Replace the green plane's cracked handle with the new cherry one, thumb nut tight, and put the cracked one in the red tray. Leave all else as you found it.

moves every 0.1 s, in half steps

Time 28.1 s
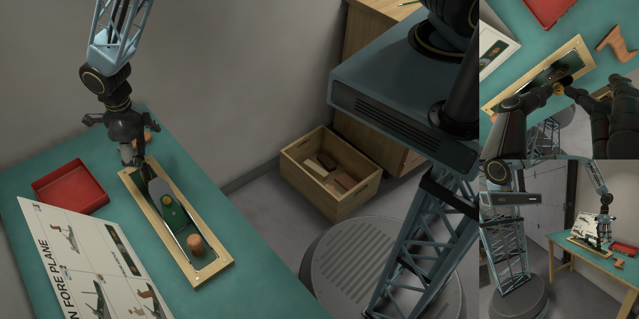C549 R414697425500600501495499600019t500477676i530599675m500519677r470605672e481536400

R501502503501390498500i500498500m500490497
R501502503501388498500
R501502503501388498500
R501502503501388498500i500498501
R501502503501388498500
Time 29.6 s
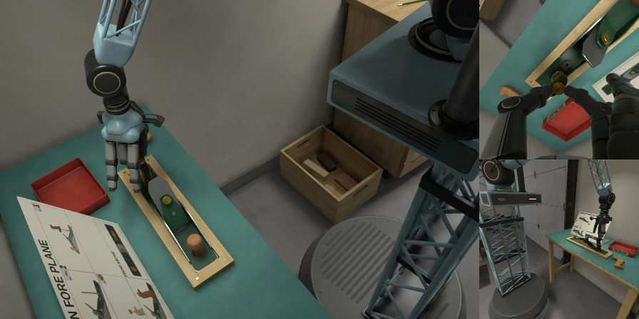C549 R414696425500600501491501400019t500477675i530595676m500519677r470605672e482534443

R500502500500390500500
R500502500501392498500e503518551
R500504500501394498500
R500504500501396498500
R502502501500398500500
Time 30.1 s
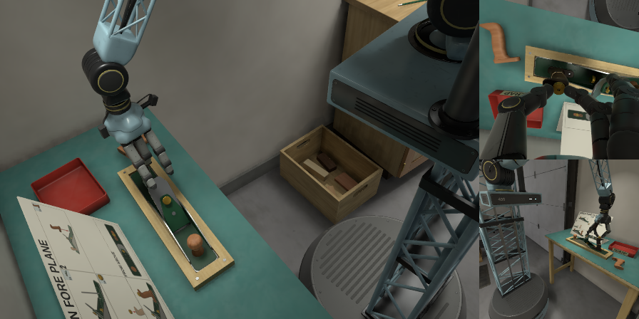C549 R414696425500600500576500435019t500478675i530595676m500520678r470605672e483539457

R502502501500398500500
R500502500501400498500t500505499m500493498r500502499
R500502500501400498500t500501499m500498499r500501500
R501504498501404498500t500499500m500501500e507532548
R503504499500436500500e507530544
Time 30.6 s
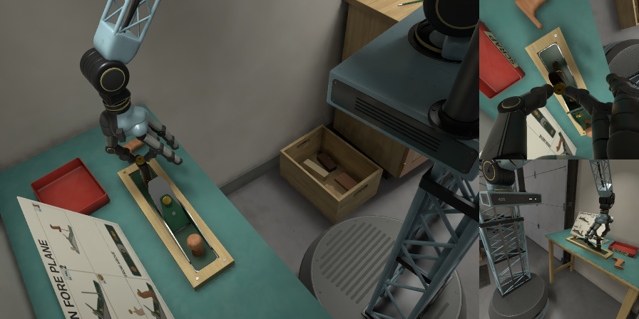C549 R414696425500600500599500516021t500477675i530595676m500522678r470606672e485545469

R502504501500472500500t500498500r500499500e506522532
R502502501m500500499
Rt500496500m500502500
Rt500496500m500503500
Rt500497500
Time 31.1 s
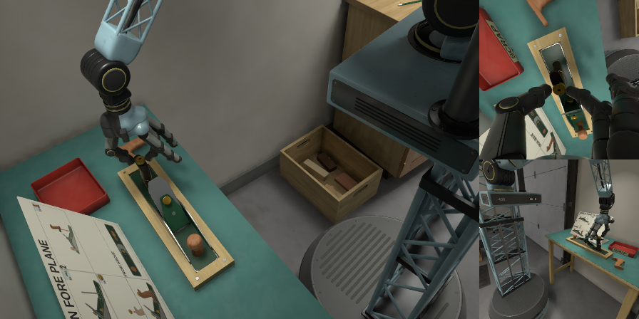C549 R414696425500600500598500521026t500474675i530595676m500523678r470599676e485548473

R500500500500504500500t500499500i500510495r500508495
R500500500500534500500i500519490r500514491e497484476
R500500500499572502500i500520488r500521485
R501500498499594502500i500516489r500517488
R501498498499598502500i500510492
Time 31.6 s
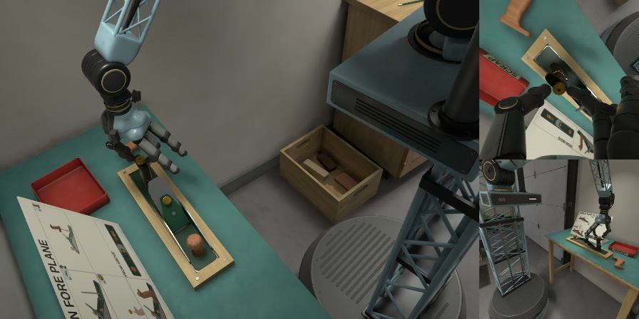C549 R414697425500600500596500471029t500473676i530616664m500525678r470614666e485544467

R500500500498598499500i500510492
R499498502498600499500r500505496
R500500500498602499500r500505496
R500500500500604500500i500502498r500505496
R500500500500606500500r500505495
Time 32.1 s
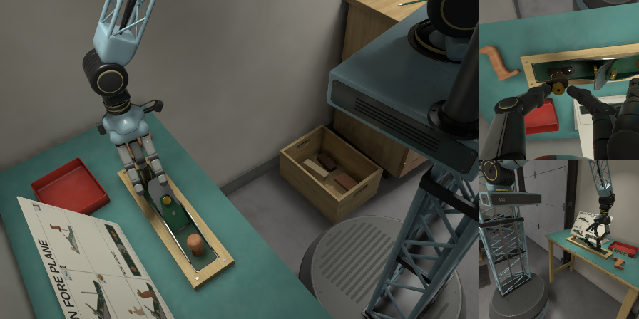C549 R414697424500600500536500407029t500473676i530624658m500525678r470621661e483539455

R499500502499608502500r500504496
R499498502499610502500r500504496
R501498503500612500500
R502500501498612499500
R502500501499610502500
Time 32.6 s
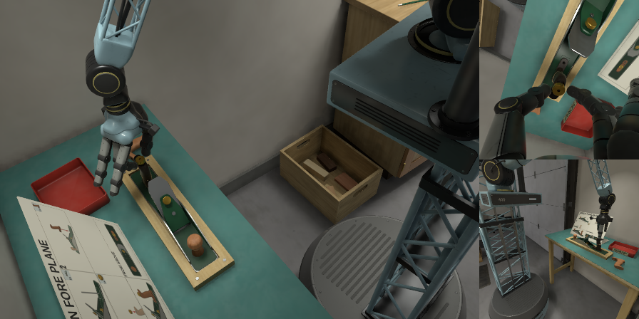C549 R414697425500600500450500413029t500473676i530625657m500525678r470621661e482534441

R501498503499610502500
R502498501500612500500r500505496
R502500501498612499500
R501500503499612502500
R501500503499612502500r500501499
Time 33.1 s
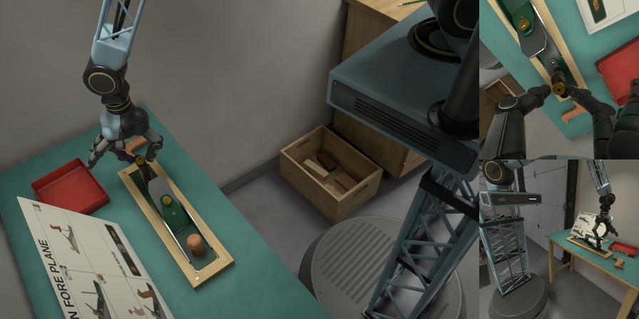C549 R414697425500600500400500505029t500473676i530625657m500525678r470625657e481533427

R502498501499610502500
R502500501500610500500
R500500500500612500500
R500500500499612502500
R500498500499612502500
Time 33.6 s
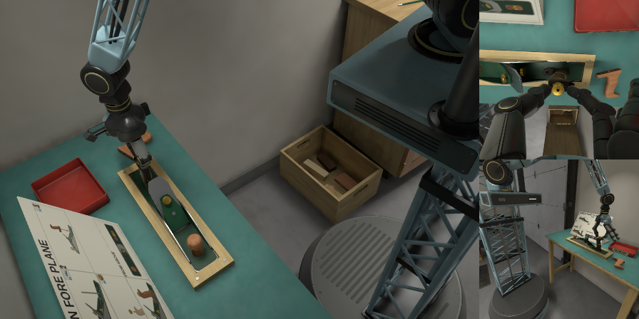C549 R414697425500600500451500587029t500473676i530625657m500525678r470625657e481534413

R502498501499610502500
R501498498499608502500
R501500498500606500500e502518436
R503500499500606500500
R500500500500606500500
